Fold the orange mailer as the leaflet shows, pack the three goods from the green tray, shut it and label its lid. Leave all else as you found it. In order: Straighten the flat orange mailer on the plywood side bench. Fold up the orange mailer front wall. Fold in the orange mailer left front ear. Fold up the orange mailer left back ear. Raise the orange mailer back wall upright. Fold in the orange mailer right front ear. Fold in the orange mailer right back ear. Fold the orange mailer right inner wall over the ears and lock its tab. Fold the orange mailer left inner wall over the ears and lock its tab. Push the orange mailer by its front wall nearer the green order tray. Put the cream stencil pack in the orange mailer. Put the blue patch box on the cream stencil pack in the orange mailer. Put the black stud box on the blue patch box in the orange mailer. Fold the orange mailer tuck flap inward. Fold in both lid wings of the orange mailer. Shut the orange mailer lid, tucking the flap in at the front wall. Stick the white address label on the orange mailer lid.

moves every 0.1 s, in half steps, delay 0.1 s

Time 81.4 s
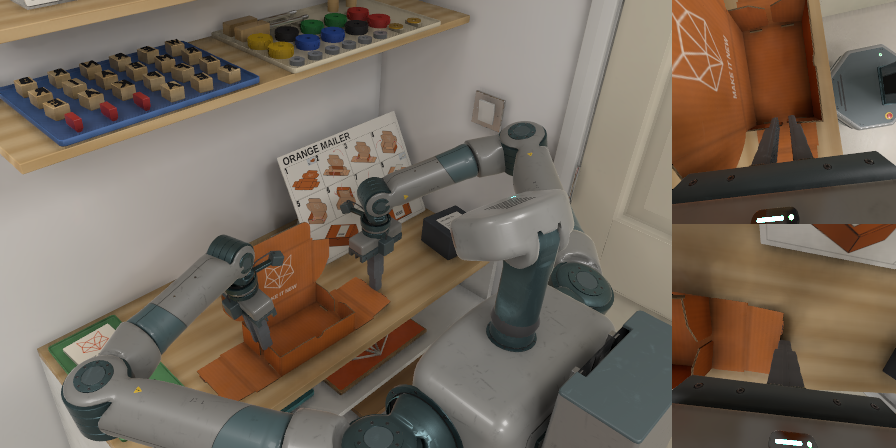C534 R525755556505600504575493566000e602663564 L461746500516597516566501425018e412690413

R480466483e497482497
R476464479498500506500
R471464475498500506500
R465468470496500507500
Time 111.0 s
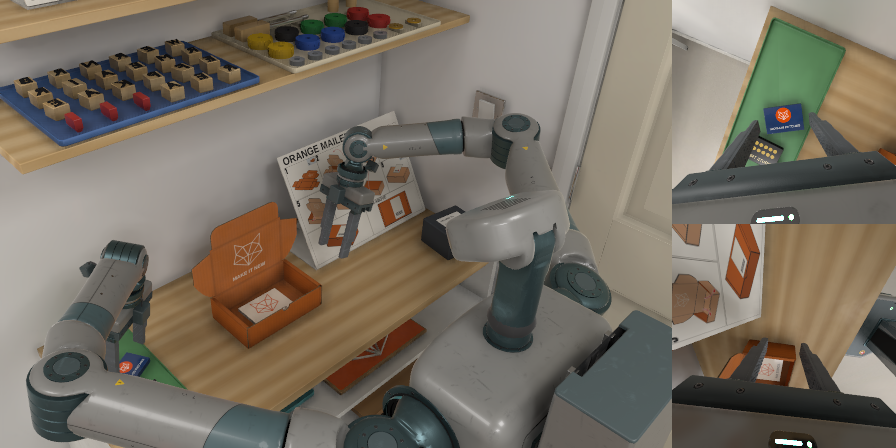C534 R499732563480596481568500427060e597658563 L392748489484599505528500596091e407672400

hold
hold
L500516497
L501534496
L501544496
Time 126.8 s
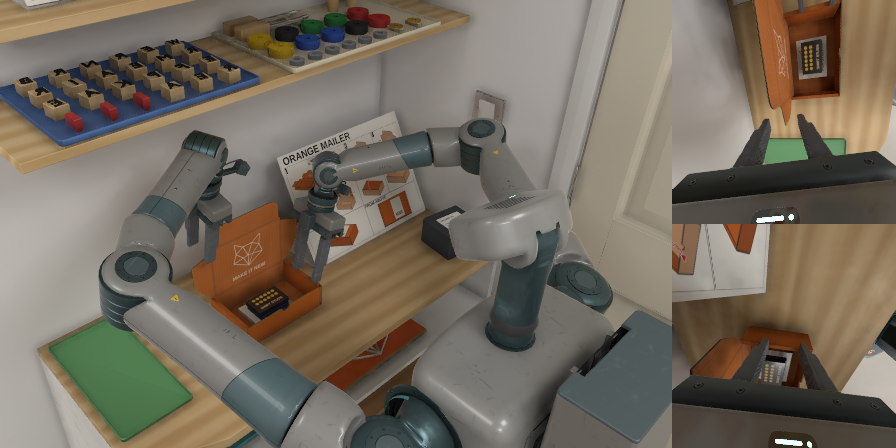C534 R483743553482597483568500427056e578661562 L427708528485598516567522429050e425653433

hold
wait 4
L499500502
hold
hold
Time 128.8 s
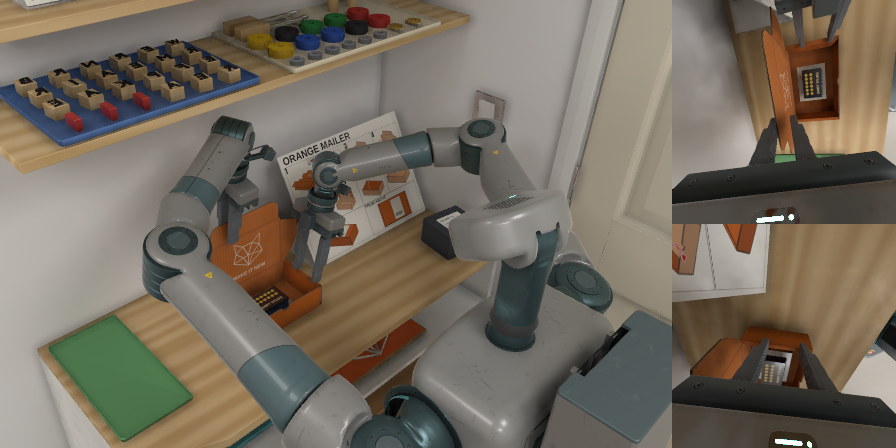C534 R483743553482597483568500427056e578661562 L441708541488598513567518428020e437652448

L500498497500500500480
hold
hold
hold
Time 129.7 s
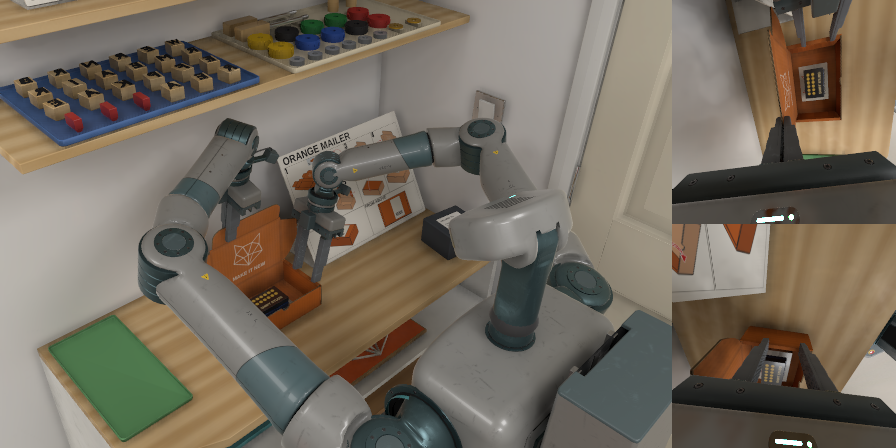C534 R483743553481597483568500427056e578661562 L441708541483597518566525429002e435652445

L501502496536500535500
L501502496536500535500
L501502496536500535500e481494473
L501502496536500535500
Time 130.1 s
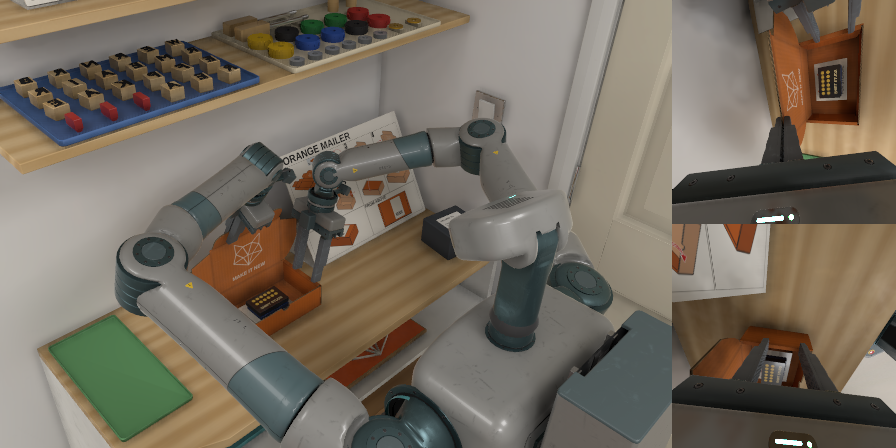C534 R483743553481597483568500427056e578661562 L442708540466586537559550436002e429650438

L501502496536500535500
L501504496536500535500
L500504497536500535500
L500504497536500535500
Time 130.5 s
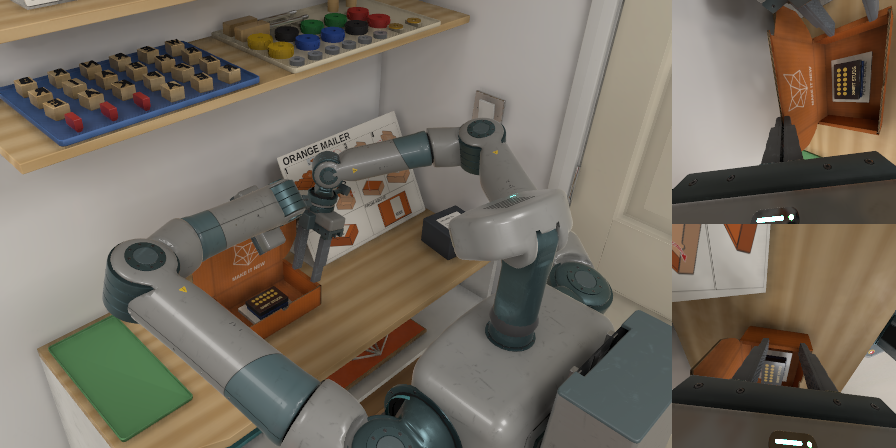C534 R483743553481597483568500427056e578661562 L442709539451569554547573449002e426651435

L500504497535500533500
L500504497535498533500e506534521
L500504500536498532500
L500504500538498533500
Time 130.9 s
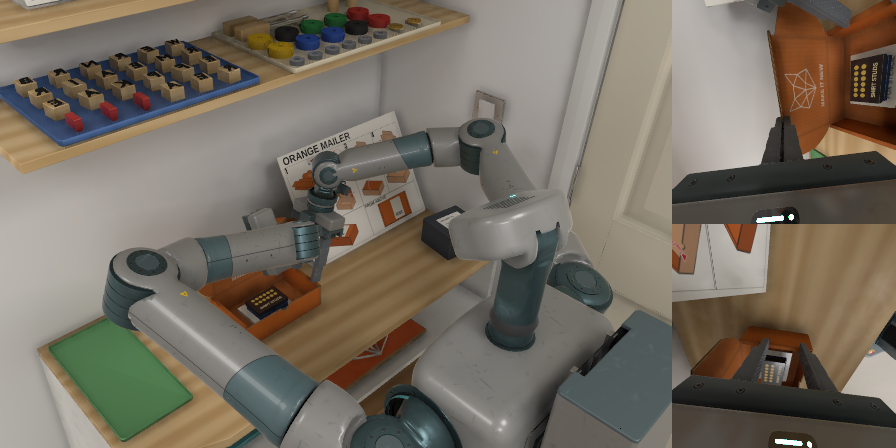C534 R482743553481597483568500426056e578661562 L442709539440546566531589466002e426656436

L500504500536498535500
L498504499536498535500
L498504499535498533500e521548537
L498504499535498530500
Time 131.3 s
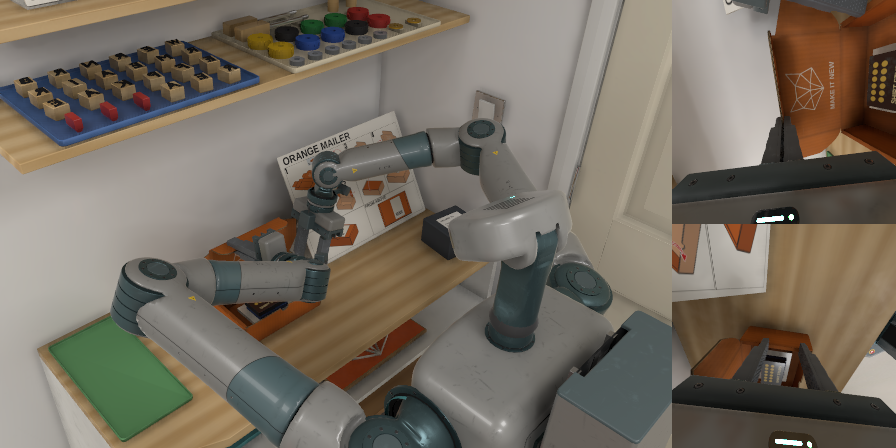C534 R482743553481597483568500426056e578661562 L443710539434518573512598486002e427663440

L498500499526496522500
L497500497512496511510
L491496495492498493508
L485498490476500479507
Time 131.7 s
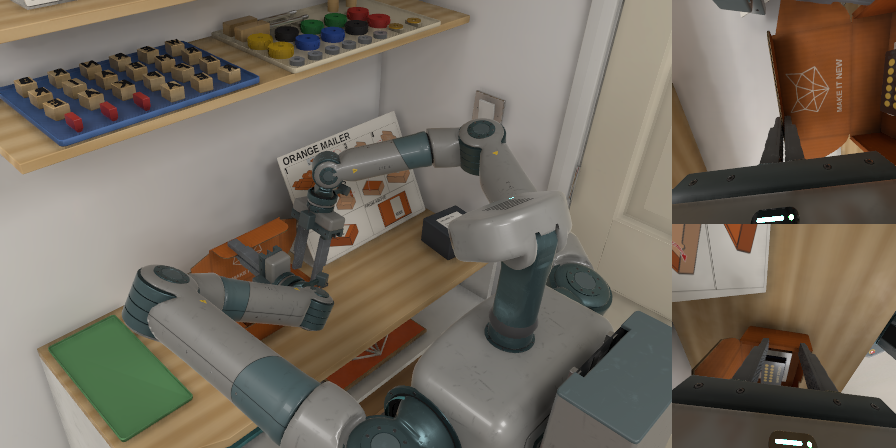C534 R482743553481597483568500426056e579661562 L443711539433498574498600502013e430669444

L479498484467502471500e470446449
L477496480464502465510
L479496479462502464500
L480496480462502464509
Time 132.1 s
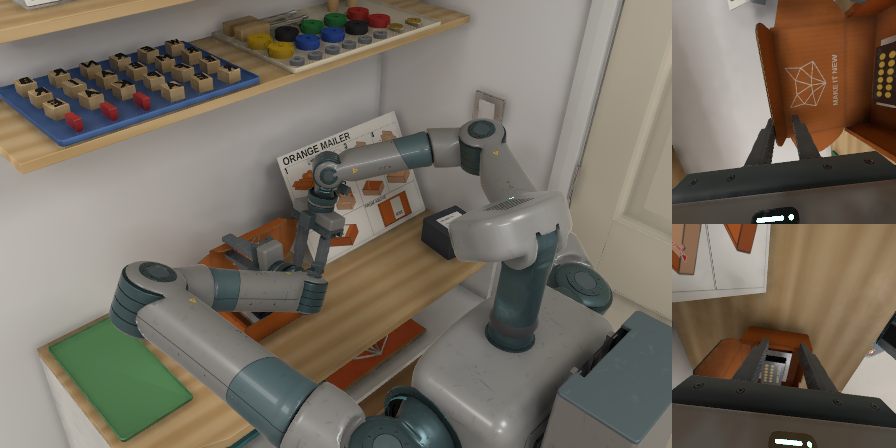C534 R482743553481597483568500426056e579661562 L440710537434517573512598487031e426662438

L479496482462504464500
L480498483464504463510
L479498484464504463500
L482498484465504464500e490458460
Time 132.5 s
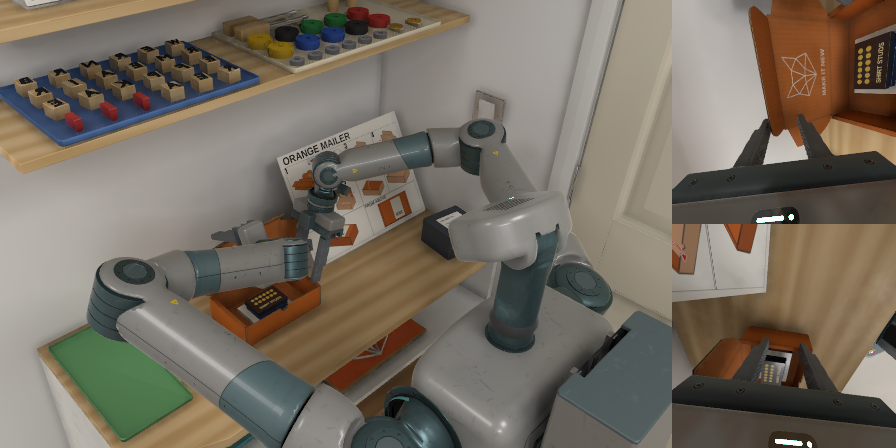C534 R482743553481597483568500426056e578661562 L437710534440542568528591469050e422654429

L479498484465504464500
L479498484465502464500
L479500484464502463500
R504512498 L481500486464502463500
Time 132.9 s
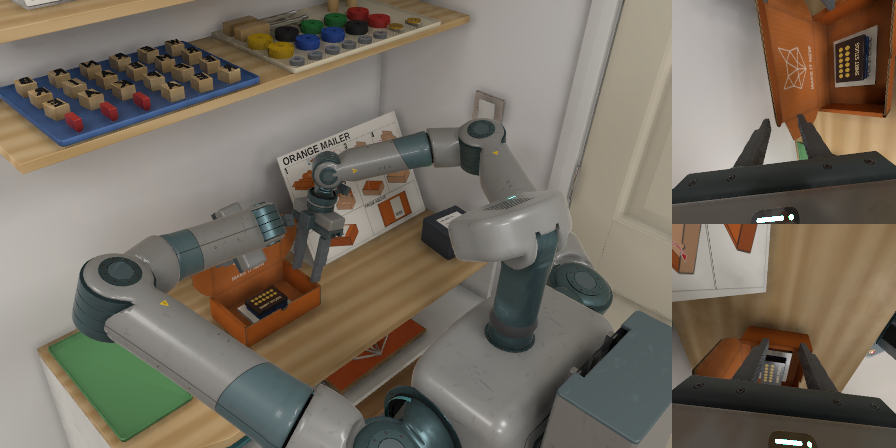C534 R482743553481597483568500426056e578661562 L433710531454569556547572449050e420648422

R504500498 L481502486464502463500
R507482501 L481502486465502461500
R518452513504500495500 L479504484466502462500
R527420527505500494497 L480504483465502464500
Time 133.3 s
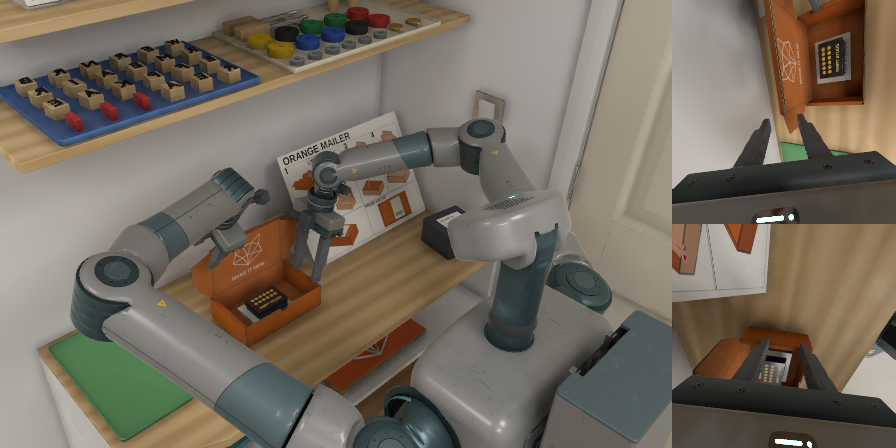C534 R483743553482597483568500426056e579661562 L429711529471587540559549436050e421647422

R531398535507500492497 L480504483465502464500
R526392537507500492500 L480506483465502464500
R517390539507500492500e492446485 L479510484465500464500
R505394537507500492500e476448482 L481510486467500465500
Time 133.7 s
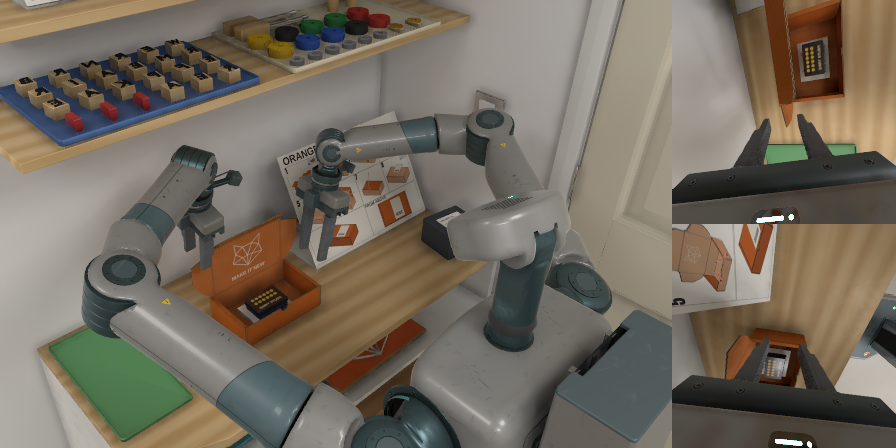C534 R487729559485598486568500426053e582653561 L426712527492597522566522428050e422650427

R484416539507500492500e453460480 L491506492477500475500
R466446545507500492500e428478479 L500504497
R441472555507500492497
R426488557507500492500
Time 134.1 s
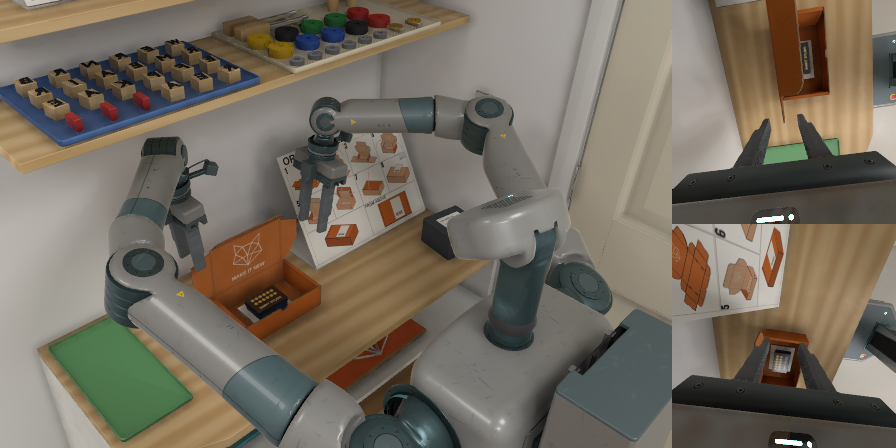C534 R485715566489599490568500426053e577646558 L423713526508599507568500427050e426654436

R440496543
hold
R489498506 L503498497
R500498500503500500500
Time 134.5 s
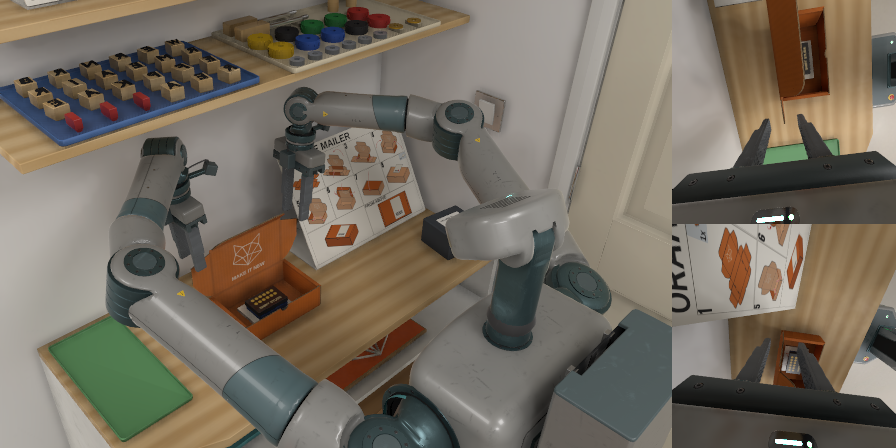C534 R476714573493599491568499426050e563647554 L423713526508599507568499426050e427654436

hold
hold
hold
hold
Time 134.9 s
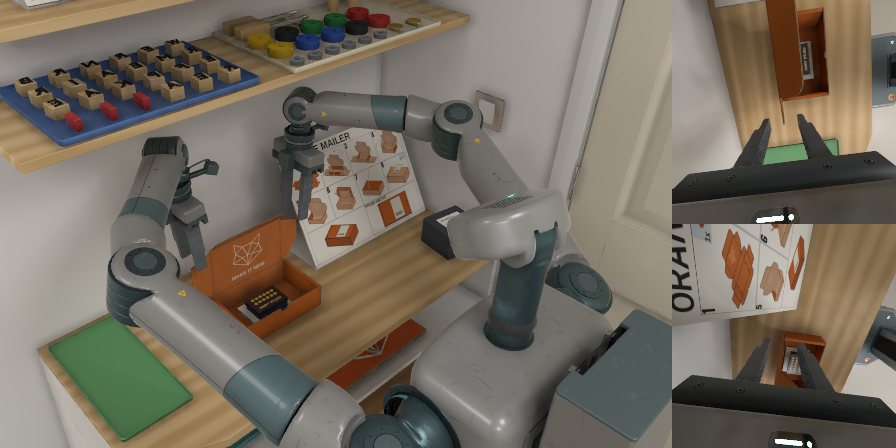C534 R475713574493599492568499426050e562647554 L424713526508599507568500427050e427654436

hold
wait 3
L501498496
hold
hold
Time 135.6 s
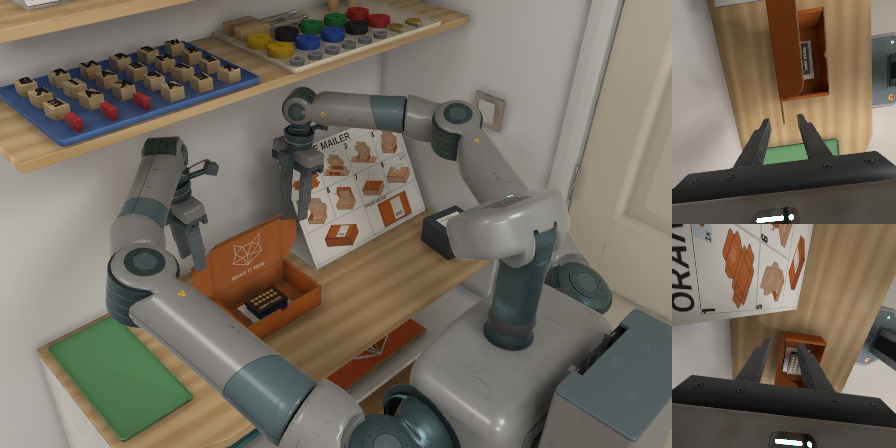C534 R475714574493599493568499426050e562647554 L424713526508599507568500427050e427654436

hold
R501516496 L503516500
R500534494502502501486 L503536503502502501486
R498546493 L503546503
R497542495502502501482 L503540503502502501484e499520507
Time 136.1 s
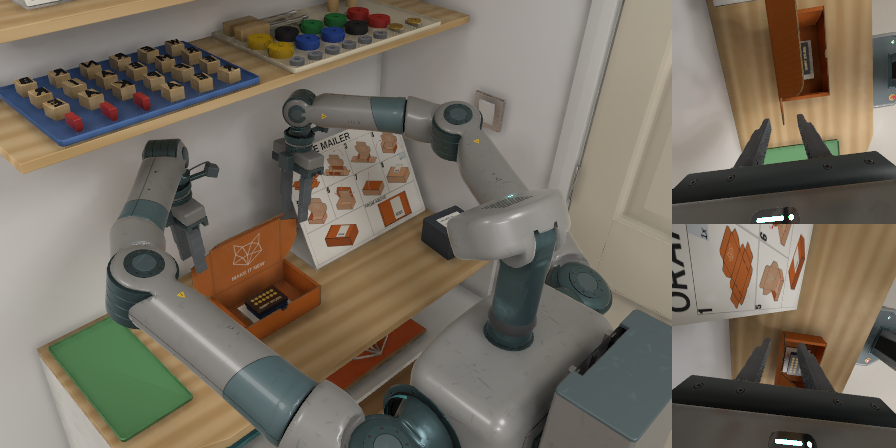C534 R475715573493599493568499426050e562648554 L424714526508599507568500427049e426655436

R498526496 L503526500
R500510497502500501480 L503512497500500500480
hold
R503500497500504500500 L503500497500496500500
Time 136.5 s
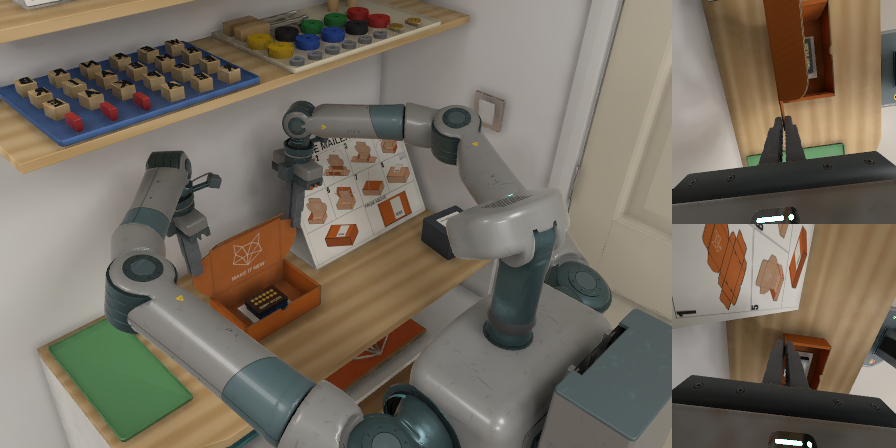C534 R474721573492599493567500426002e563650555 L424721527507599507567500426002e426657436

R505500491500522500500 L507500492500478500500
R510500485500544500500 L512500489500458500500
R513500479500560500500 L518500486500442500500
R513500477500566500500 L522500484500434500500e493488483
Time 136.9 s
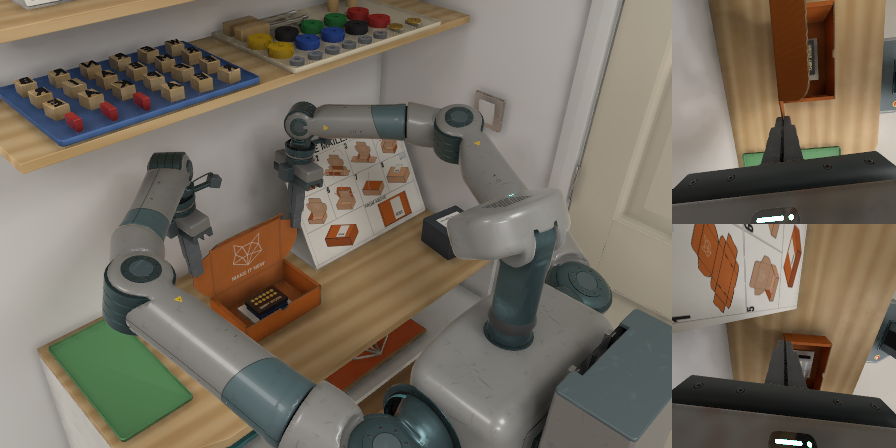C534 R475721572491599494559501420002e564650555 L425721526507599508574501433002e425657435

R510500477497568500500e510478495 L523500486498430499500e498484487
R508500475497570500500e504476493 L523500489498430499500e501482493
R504500474498570499500 L524500491498430499500e504484498
R503500473500570500500 L525500493498430499500e506486502
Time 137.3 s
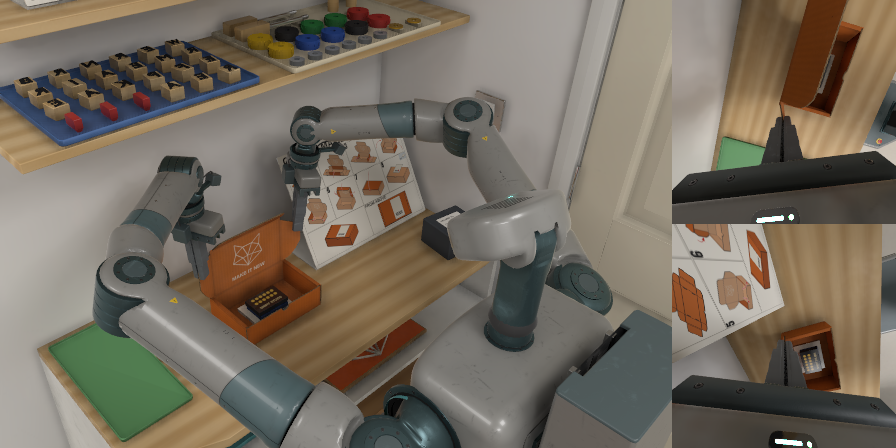C534 R477721569489599498525501403002e568645555 L428721524503599511594501466002e423654431

R501500474500570500500 L525500496498430499500e509484505
R498500475500570500500 L525500498498432499500e514484512
R496500475500570500500 L526500501498432499500
R494500476500570500500 L526500504498432499500
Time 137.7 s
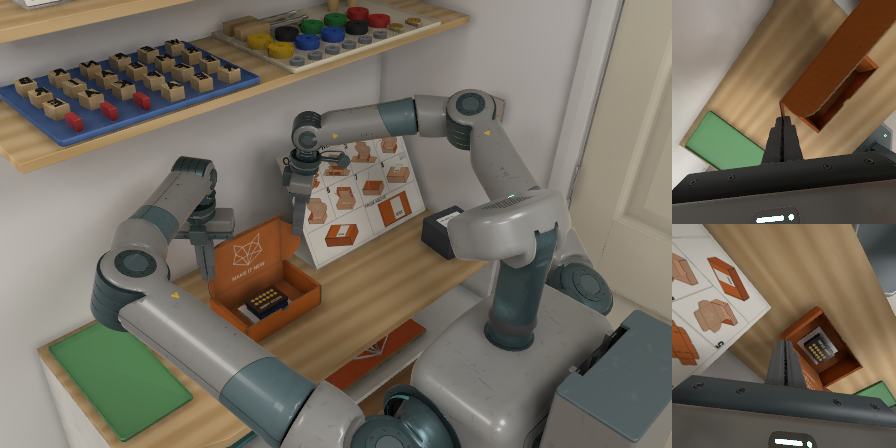C534 R477721565489599502486501401002e568640553 L432721523499599511600501505002e424650431

R490500478500570500500 L526500504500430500500
R489500479499570502500 L526500507500430500500
R486500480499570502500 L523500510501430498500e525486530
R487500481500566503500 L520500510503434500500e524484527
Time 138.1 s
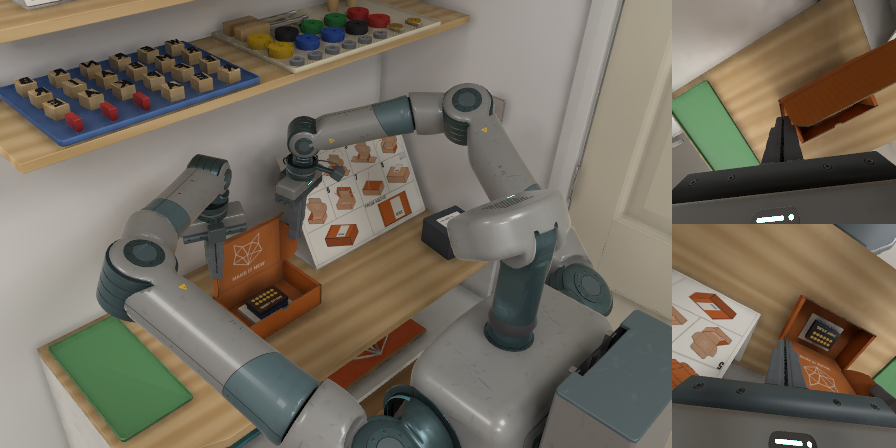C534 R476721561490599506452500412002e565636550 L435721524495599510592501539002e427647433

R499506480509548511500 L521506500512454508500
R510512477521526521500e528476498 L522512487522474517500
R521518473530510526500e550484510 L524518479530492526500
R524522473533502529500e552498517 L524522473533498529500
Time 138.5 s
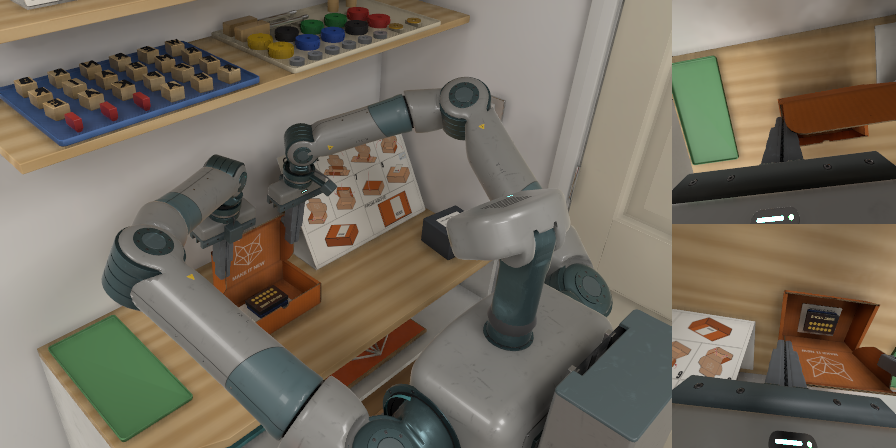C534 R475722558488598514425500433002e565632548 L439722525487598513573500568002e429643434

R525524474533500529500e547512520 L521524473535500530500
R521526476533500529500e537530525 L520526475535500530500
R521528476533500529500e526546528 L520528475535500530500
R520530477533500529500 L518530476533500529500
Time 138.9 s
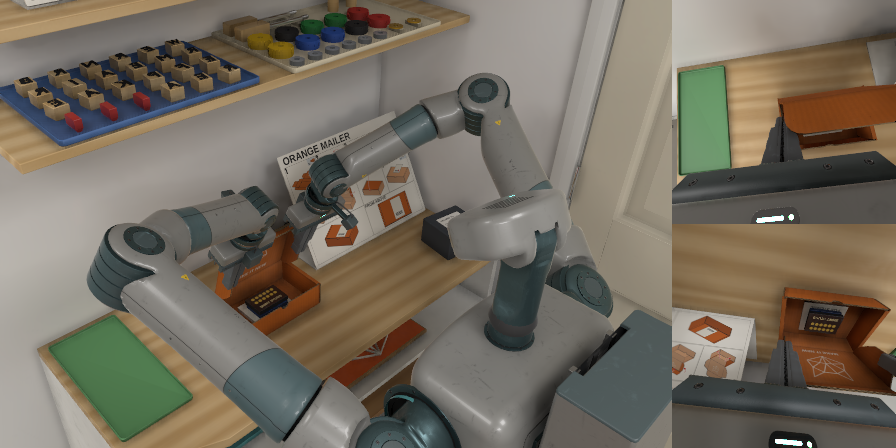C534 R478726554471590533425500434002e574632551 L443726522470590532573500568002e427638427

R517532480535502530500 L517532478535500530500
R516532482535502530500 L516534479535500530500
R512534484535502530500 L514536481536500529500e501550535
R510532485532502531500e473584522 L513534485534500528511e504554541
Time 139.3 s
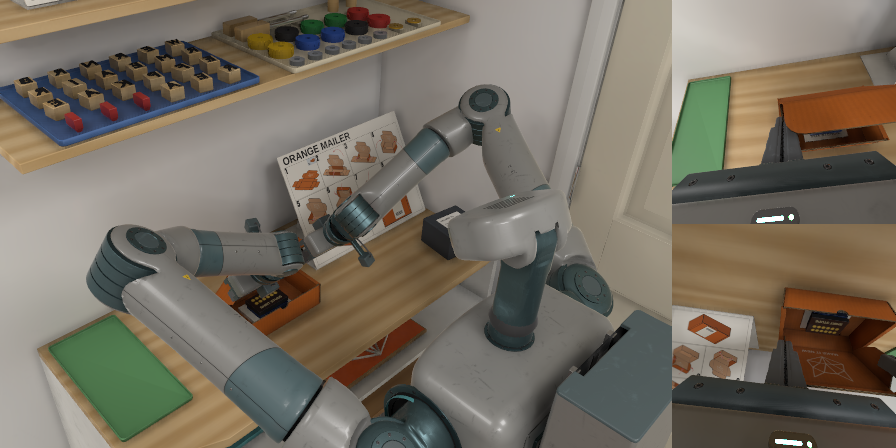C534 R481731551456575549425499434002e576640555 L445731518455575548573500568002e427640429

R508522488523502523500e477570517 L509524489525500520500
Re488546511 L508510494
L511492488
L517480478
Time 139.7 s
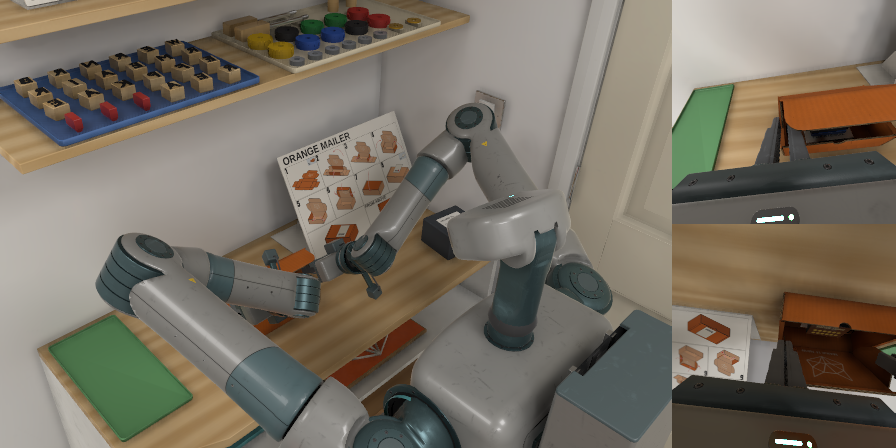C534 R482736549447560559425499434002e572651558 L447735517447561559574499568013e427647434

R500500497 L525468466
L526460456
L514460445e495468472
L502462438497504500510e486462453
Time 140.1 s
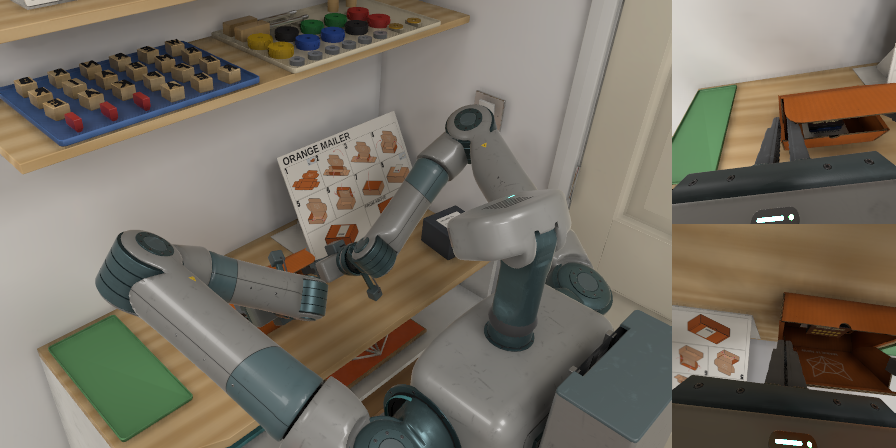C534 R482736549447560560425499434002e572652558 L450731512446560559574499568013e428644433

L503452436480526501500e482432412
L512442441463552502510e485400375
L515440462449568503500e496390368
L513448482446574503510e518390388
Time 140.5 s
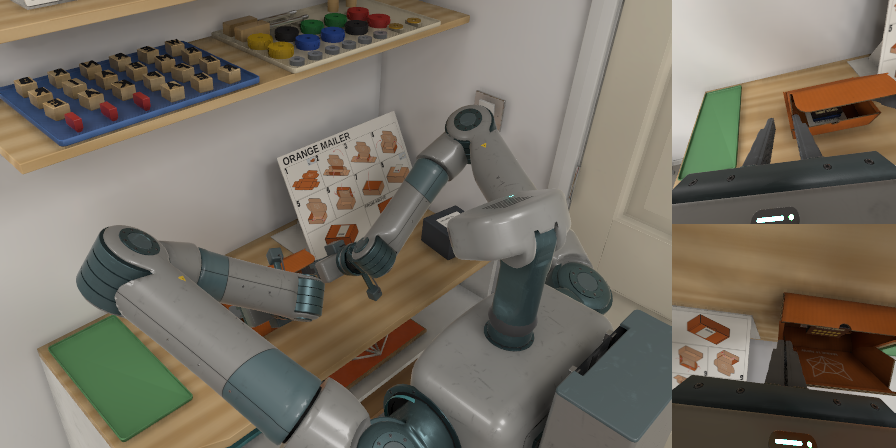C534 R482736549447560560425499434002e572652558 L451724503453565560581505559033e425634421

L509460511451570502500e548390433
L506468532457562500500e561406476
L504472546465554501500
L504474556467550501510e522486527
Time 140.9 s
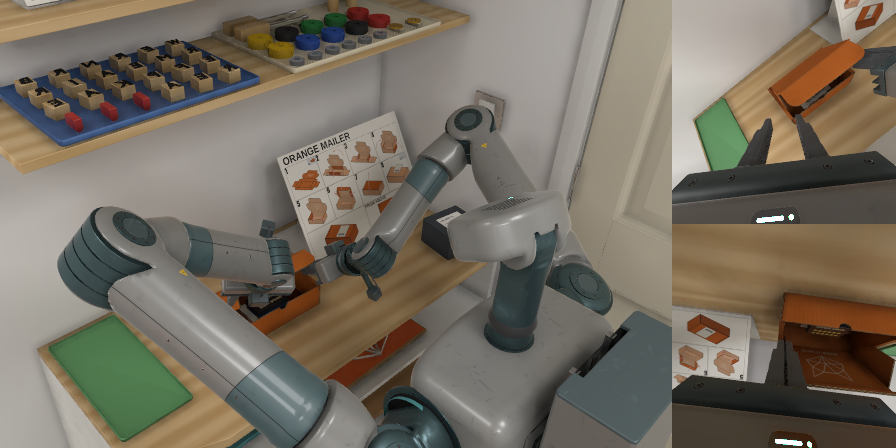C534 R482736549447560560425499434002e572652558 L452718502474581553596518519043e431616407

L505478561466552502500e486538541
L508484563465554501500e464580556
L514490563460558503503e465598576
L525496562453566502500e490594603
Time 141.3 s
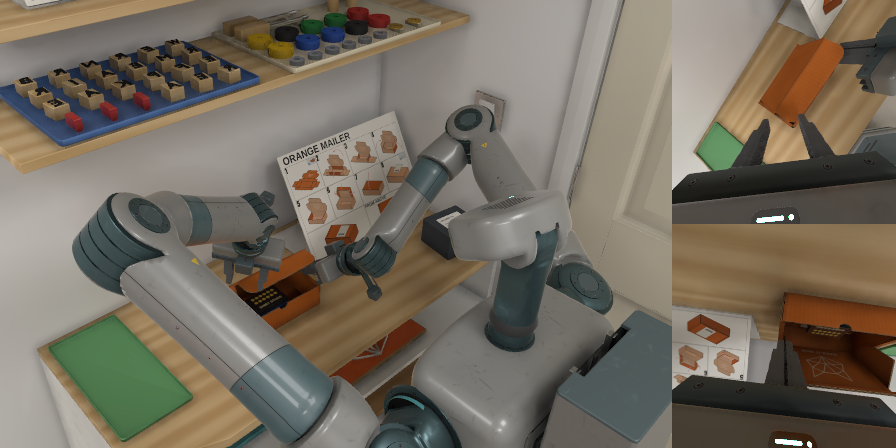C534 R482736549447560560425499434002e572652558 L453714512487590541597520487053e432618412

L538504560448576502500e523584632
L550516558445582502500e557576654
L554526553448580502500e577572655
L542530537463558502500
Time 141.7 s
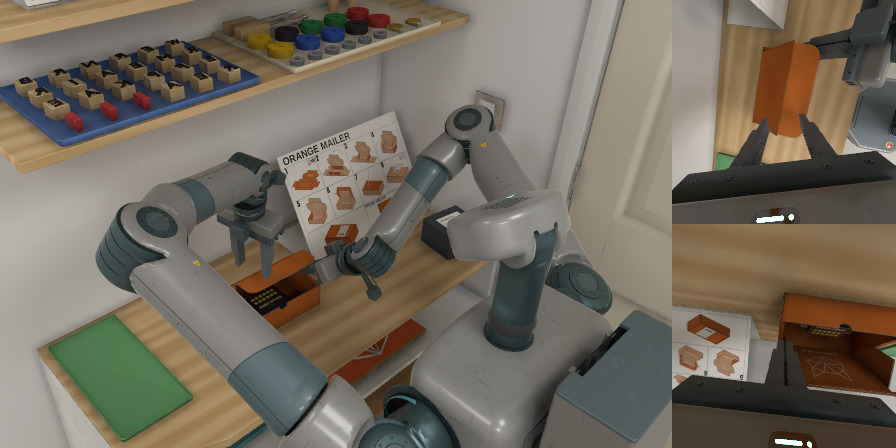C534 R482736549447560560425499434002e572652558 L457714522498599516584510446056e433631431

R501498498500498500511 L524530518480532501500
L506524502
R501496493 L500516497
R509486487
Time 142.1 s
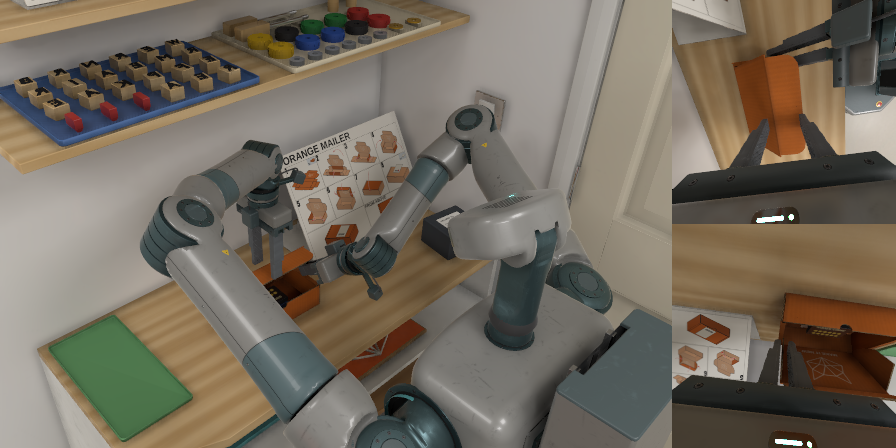C534 R483736549447560559425499434013e572652558 L463720528500600500567499426056e441639446

R518478479
R531466471e511480496
R541460469e518472495
R553460480e540472500
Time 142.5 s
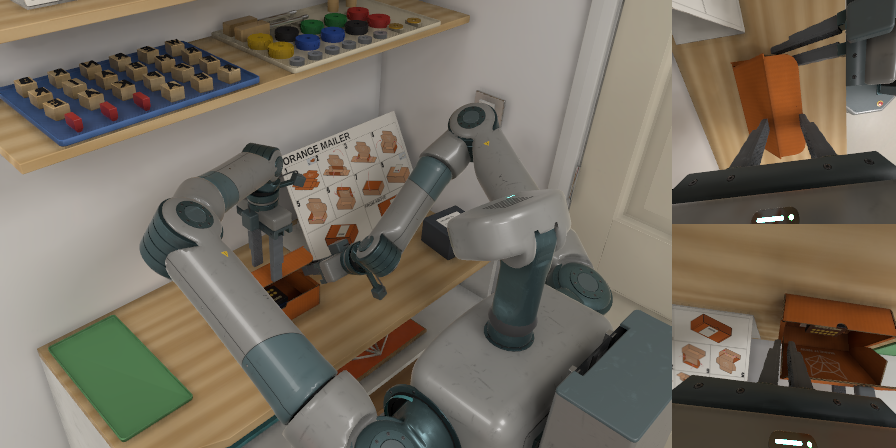C534 R485733547446560559425499433013e574650558 L462721527500600500567500426057e441639446

R561468495500496497506e567478506
R558484513501474487500e621494516
R550498525500450476505e663504515
R540508530498430466500e677494504
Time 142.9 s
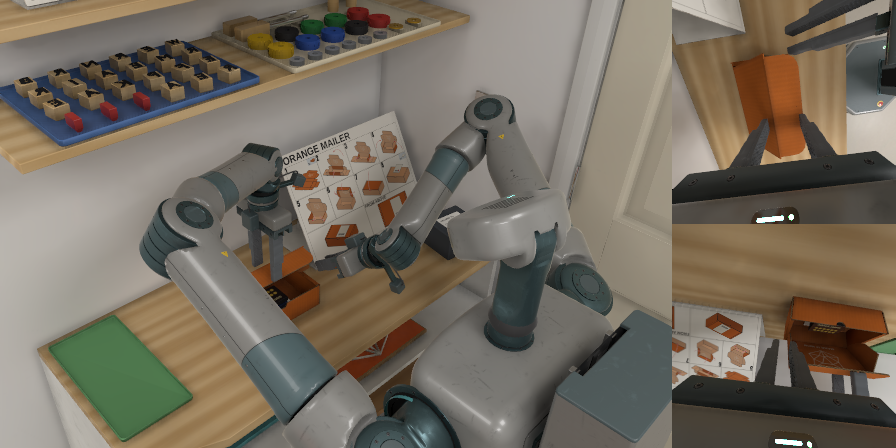C534 R493728545446561558426499432019e584646559 L462721528500600500567500426056e441639446

R531514525498420463506e649472488
R518512516496420465500e596446473
R506512508498422466506e536422465
R496508505497432470500
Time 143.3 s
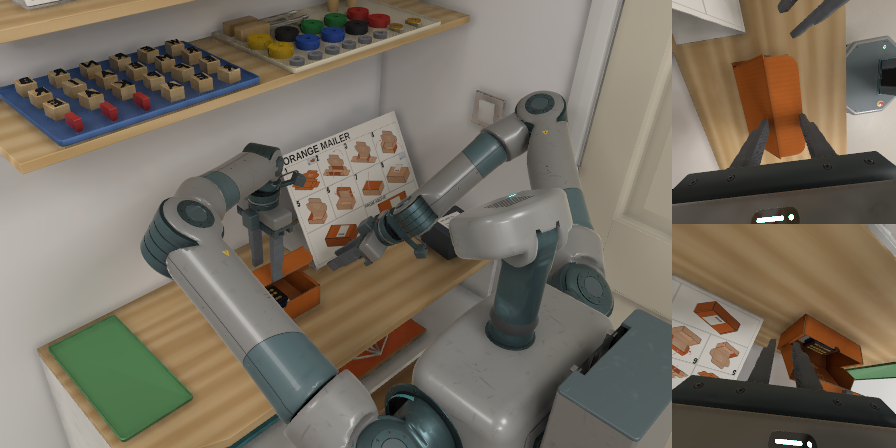C534 R499730550441572536457510410030e609642558 L462721528500600500567500426056e441639446

R490504505498442475500e464422468
R486502507500450479500e458450479
R486504507502454480506e464486495
R482506508500454479500e471526515 L500500497
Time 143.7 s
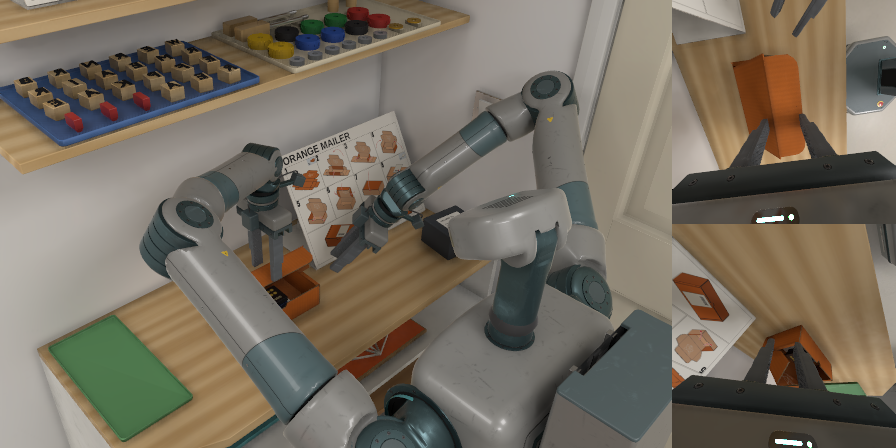C534 R499733551446583511499513401036e607630553 L462721528500600500567500426056e441639446

R479510506499450477500e475562531
R476512503498446475505e467586540
R470518503498438472500e445600542
R462522507497430468503e410592533
